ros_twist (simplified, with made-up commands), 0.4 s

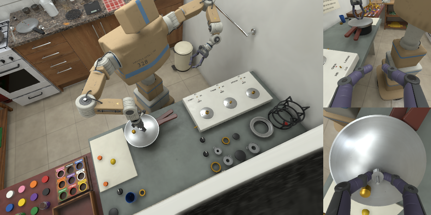R 348 -342 932, 0 0 -100, 98 19 0, 18, tips 0 -17 145, 0 18 146. L 264 252 1005, -10 -84 -53, -99 12 0, 18, tips 0 18 146, 0 -17 147. Base. Camera 793 -440 1970, -39 26 -88, 68 73 -8

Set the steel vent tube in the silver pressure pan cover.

right_twist: {linear: {x: 0.001, y: 0.000, z: 0.000}, angular: {x: 0.00, y: 0.00, z: -0.53}}
right_gripper: {position: 0.023}
right_thumb: {thumb_x: 0.000, thumb_y: -0.043, thumb_z: 0.015}
right_index: {index_x: 0.000, index_y: 0.048, index_z: 0.015}
left_twist: {linear: {x: -0.001, y: 0.001, z: 0.000}, angular: {x: 0.00, y: 0.00, z: 0.00}}
left_gripper: {position: 0.018}
left_thumb: {thumb_x: 0.000, thumb_y: 0.000, thumb_z: 0.000}
left_index: {index_x: 0.000, index_y: 0.000, index_z: 0.000}
cmd_vel: {linear: {x: 0.000, y: 0.000}, angular: {z: 0.000}}
